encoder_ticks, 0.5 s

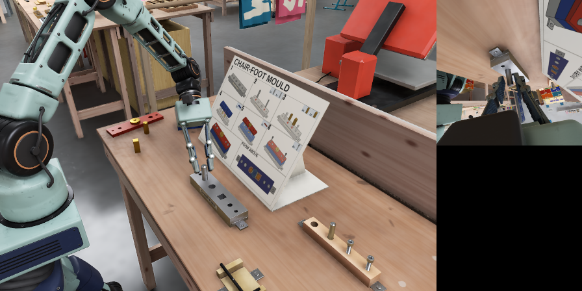R joints -34 44 -13 99 -26 71 -37, 438 17 950, -21 -68 -70, 96 -27 -3, 26. Torso joints 392. Base. Camera 83 -696 1506, 42 74 -53, 86 -52 -4
1665,2551,1900,3178,1751,2851,1629,26,392,0,0,2048

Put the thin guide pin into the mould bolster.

1670,2520,1900,3179,1752,2872,1610,29,392,0,0,2048
